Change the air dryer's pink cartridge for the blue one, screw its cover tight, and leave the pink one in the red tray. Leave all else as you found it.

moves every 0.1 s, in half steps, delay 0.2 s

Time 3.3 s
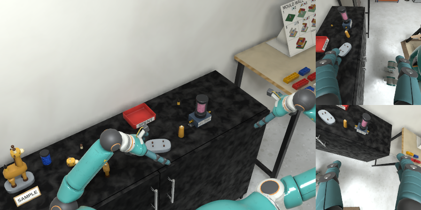C542 R607745514478577560560462570126t500425646i512574647m488574647e674745454 L498760479560566545558503419126t500575645i512426647m488426647e423779426

hold
R501494498 L500494500
R501478498e500482500 L501478498e503484503
R501462498e502466501 L501462498e507470504
R500458500e502458499 L501456498502500501500e506462500
R499466502e502462499 L500466500e505466497
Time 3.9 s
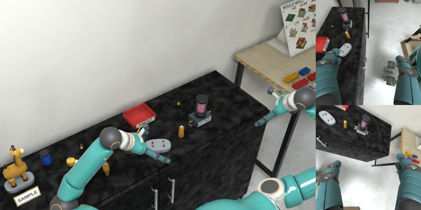C542 R608742514478576560560462570126t500425646i512574647m488574647e674744454 L498757479560566545558503419126t500575645i512426647m488426647e423777427

R499480502e502472499 L499480502e503478497
R499494502 L499494504498500499500
R499500502 L499502502
hold
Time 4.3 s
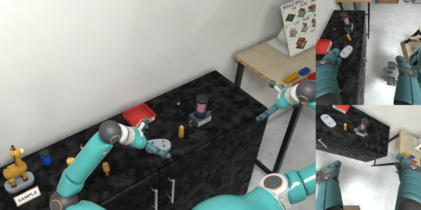C542 R608736514478577560560462571126t500425646i512574647m488574647e674736454 L498751479560566545558504419126t500575645i512426647m488426647e424770427

hold
hold
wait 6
B503500502
B513500508
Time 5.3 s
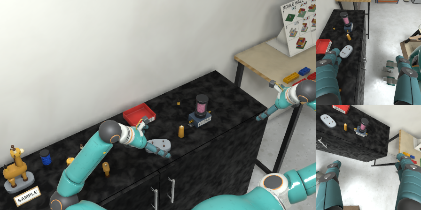C542 R608736514478577560560462570126t500425646i512574647m488574647e675736454 L498751479560566545558503418126t500575645i512426647m488426647e424770427

B527501516
B541501524
B552501530
B558502534
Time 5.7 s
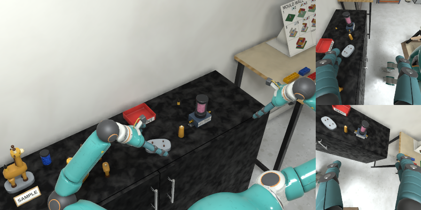C542 R603735519476576560558462572126t500425646i512574647m488574647e671736461 L495750482558566547560504420126t500575645i512426647m488426647e421770428

B558502534
B554502532
B546502527
B535501521
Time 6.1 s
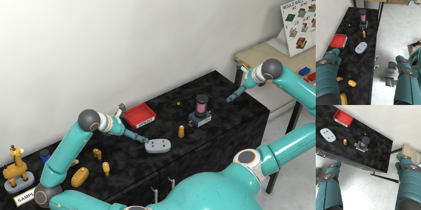C542 R579736545471577557551462577126t500425646i512574647m488574647e652736493 L474751497554566552567503426126t500575645i512426647m488426647e407770436

B520501513
hold
hold
hold
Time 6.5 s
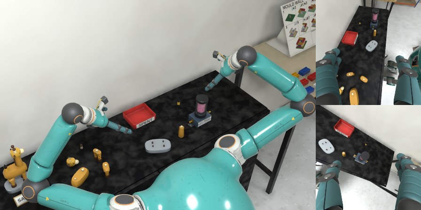C542 R561736561467577555546462580126t500425646i512574647m488574647e638735513 L460751506550566555572503431126t500575645i512426647m488426647e397770440

hold
hold
hold
hold
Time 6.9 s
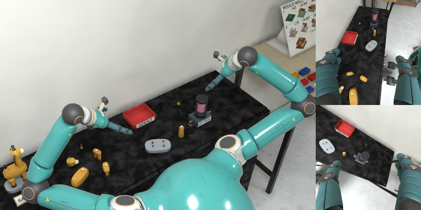C542 R562736559467577555546462580126t500425646i512574647m488574647e638735512 L461751505550566555572503431126t500575645i512426647m488426647e397770439

hold
hold
R496528515489518511500t500506500i500494500m500494500 L525508517488488491500t500493500i500507500m500507500
R492556531477540523500t500512500i500488500m500488500 L552518537473474478500t500488500i500512500m500512500
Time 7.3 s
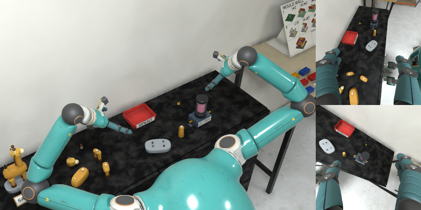C542 R561736559467577555546462580126t500425646i512574647m488574647e638736513 L461751505550566555572503431126t500575645i512426647m488426647e397770440

R488578544467558531500t500511500i500489500m500489500 L576526555461460469500t500489500i500511500m500511500
R485586550461570537500t500509499i500490499m500490499 L590530565452448462500t500491500i500511500m500511500
R486582546459578539500t500507500i500489500m500489500 L596534567447440459500t500493500i500511500m500511500
R489572541459582537500t500506500i500489500m500489500 L597536565445436459500t500494500i500511500m500511500
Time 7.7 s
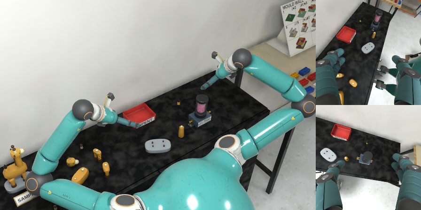C542 R560746565470580552570482569110t500436646i512563647m488563647e638734511 L470754512551569552582481445111t500564646i512437647m488437647e400767448

R489560534462582535500t500506500i500488500m500488500 L594534560445434459500t500494500i500511500m500511500
R490550530462584533500t500507500i500489500m500489500 L590534557444432460500t500494500i500511500m500511500
R491542525463586530500t500507500i500489500m500489500 L585532554446428463500t500493500i500511500m500511500
R494536521462586525500t500508500i500495500m500495500 L580530548448426463500t500492500i500511500m500511500
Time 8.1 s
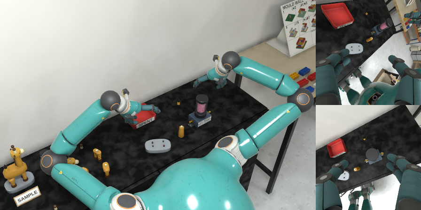C542 R557762574476587542597519517089t500444646i512550647m488550647e634731515 L491762526550573546583444501090t500556646i512450647m488450647e411762465

R495528517465588522500t500509500i500495500m500495500e475510547 L574528542450424464500t500491500i500505500m500505500
R494522515466590520500t500509500 L566526538451422464500t500491500i500505500m500505500
R495516511467590516500t500500499i500497500m500497500 L561524535453422465500t500491500
R498512508470590513500t500509499i500490499m500490499e473502532 L554522531455422467500t500492500i500503500m500503500
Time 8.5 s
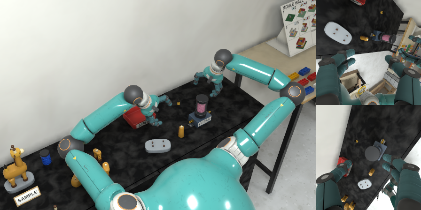C542 R555770579482593531580532450071t500453646i512541647m488541647e629731524 L508769537547578542547438562069t500547646i512462647m488462647e424759479

R498508506473586509500t500501500i500499500m500499500e469474508 L545518524459424468500t500496499i500507499m500507499
R499506504474582505500t500503500i500502500m500502500 L538516520464426472500t500497500i500501500m500501500
R499504504475584502500 L533512517465424470500t500498500
R499502504476588498500 L529510514465420468500i500498500m500498500
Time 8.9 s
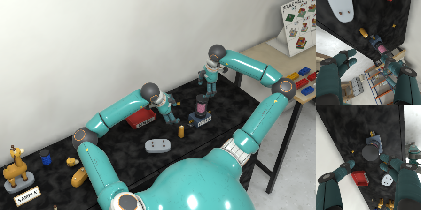C542 R555772580490598518528520406057t500460645i512534646m488534646e623731531 L520774544543580541488460591056t500538646i512465647m488465647e435757486

R499502504480580497500e454464500 L522506512470430473500
R499502502485566496500e467484508 L515504506478448480500e522502510
R502502501491542496500 L507502504487466486500
R500500500497516497500 L504502501492480492500
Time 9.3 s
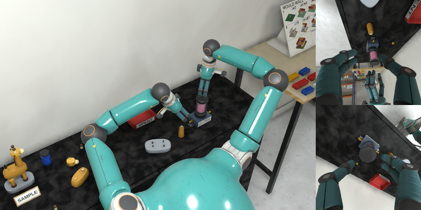C542 R554773581498600504467503406062t500460645i512539647m488539647e612720529 L526776547537582543435490575054t500536646i512465647m488465647e443756490

L502500501497490497500
R500500500500500500500
hold
hold
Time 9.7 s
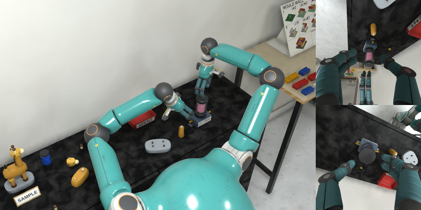C542 R554773581500600500450500413062t500460645i512539647m488539647e609719530 L527776548535583544422500563054t500536646i512465647m488465647e445756491

R501516504
R500534506
R498548508
R498552508
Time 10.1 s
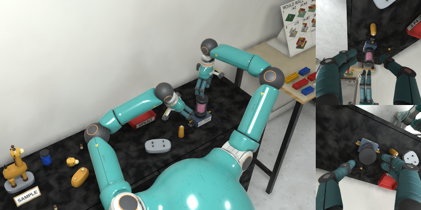C542 R555775581500600500450500413062t500460645i512539647m488539647e609719530 L527776548535583544422500563054t500536646i512465647m488465647e445756491

R499550504
R499540502
R500532500
R501524498
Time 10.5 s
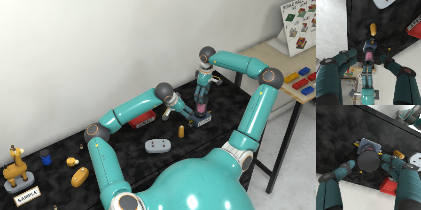C542 R554786582500600500450500413062t500460645i512539647m488539647e609721533 L527776548535583544422500563054t500536646i512465647m488465647e445756491

R500512500
R500504500
hold
hold
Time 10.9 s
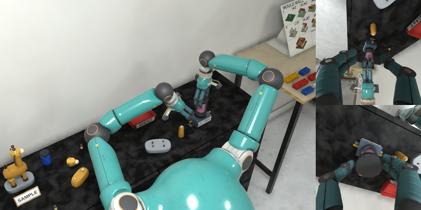C542 R554790582500600500450500414062t500460645i512539647m488539647e610723534 L527776548535583544422500563054t500536646i512465647m488465647e445756491

R499500502t500505500i500495500m500495500
R499502502
R499502502t500505500i500495500m500495500
Rt500505500i500495500m500495500
Rt500505500i500499500m500499500
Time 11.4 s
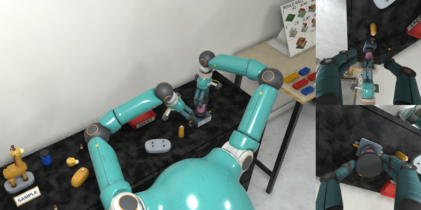C542 R554790583500600500450500413054t500464645i512535647m488535647e610723534 L527776548535583544422500563054t500536646i512465647m488465647e445756491

R500500500500498500500t500505500
R500498500500484500500t500509499i500492499m500492499
R501498498500464500500t500518495i500484497m500484497
R501498498500432500500t500526491i500478494m500478494
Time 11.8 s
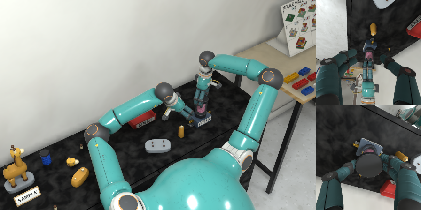C542 R554790583500600500452500412051t500467646i512535647m488534647e609723534 L527776548535583544422500563054t500536646i512465647m488465647e445756491

R500498500500404500500
R500498500500392500500t500527490i500479494m500478494
R500498500500390500500t500527491i500479495
R500498500501388498500
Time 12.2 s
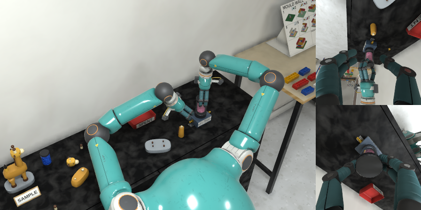C542 R554790583500600500505500400046t500468645i512531646m488532646e612726536 L527776548535583544422500563054t500536646i512465647m488465647e445756491

R500498500501388498500
R500498500500390500500
R500498500500390500500
R500498500502390501500
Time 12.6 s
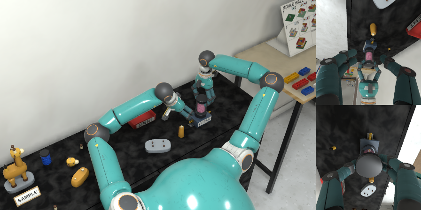C542 R554790583500600500577500436046t500468645i512531646m488532646e613730538 L527776548535583544422500563054t500536646i512465647m488465647e445756491

R500498500502390501500
R500498500500390500500
R500498500501390498500
R502496501500390500500
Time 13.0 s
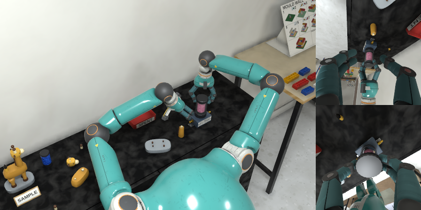C542 R553790583500600500599500512046t500468645i512531646m488532646e614733539 L527776548535583544422500563054t500536646i512465647m488465647e445756491

R502498501500390500500
R502498501502390501500
R502496501502390501500
R502498501500390500500
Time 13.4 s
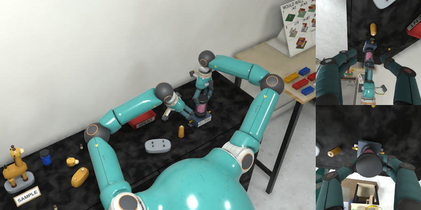C542 R553790582500600500559500581046t500468645i512531646m488532646e615734540 L527776548535583544422500563054t500536646i512465647m488465647e445756491

R502498501501390498500
R502496501501390498500
R501498502500396500500
R501498502500434500500
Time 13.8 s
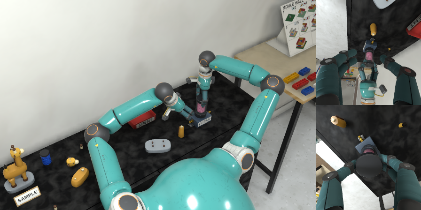C542 R554790582500600500481500598046t500469645i512531647m488532647e615735540 L527776548535583544422500563054t500536646i512465647m488465647e445756491

hold
hold
hold
Rt500514497i500489498m500489498
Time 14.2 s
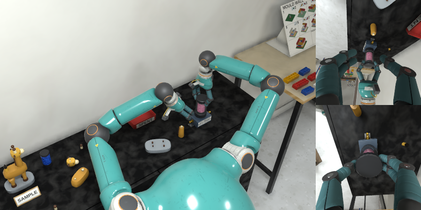C542 R554790582500600500444500583046t500469645i512531647m488532646e615736540 L527776548535583544422500563054t500536646i512465647m488465647e445756491

R501498502502504501500t500499500i500499500m500499500
Rt500499500i500501500m500501500
R502500501500512500500t500498500i500503500m500503500
R502502501500548500500t500498500i500504500m500504500
R500502500499588502500e499502502
R498500499499606502500t500498500m500501500
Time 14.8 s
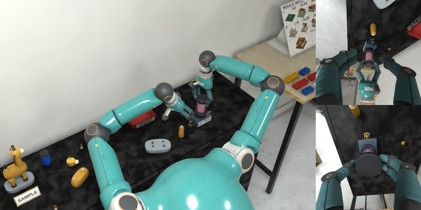C542 R554790582500600500448500585051t500466646i512534647m488534647e616736540 L527776548535583544422500563054t500536646i512465647m488465647e445756491

R500500500500608500500
R498500499500610500500
R498500499499610502500
R499500502499610502500
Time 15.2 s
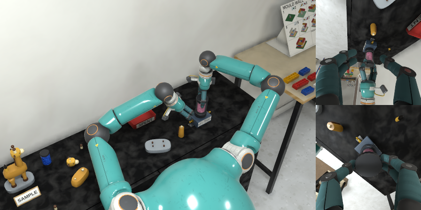C542 R554790582500600500517500599056t500464646i512536647m488536647e616736540 L527776548535583544422500563054t500536646i512465647m488465647e445756491

R499500502500608500500
R499500502500608500500e496494499
R498498499500608500500
R500500500499610502500
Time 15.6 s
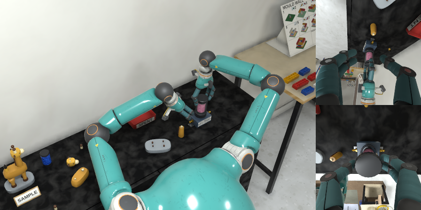C542 R554790582500600500583500555056t500463646i512536647m488536647e615734539 L527776548535583544422500563054t500536646i512465647m488465647e445756491

R499500502499610502500
R499500502500610500500
R499500502500608500500
R502500501500608500500e499494498
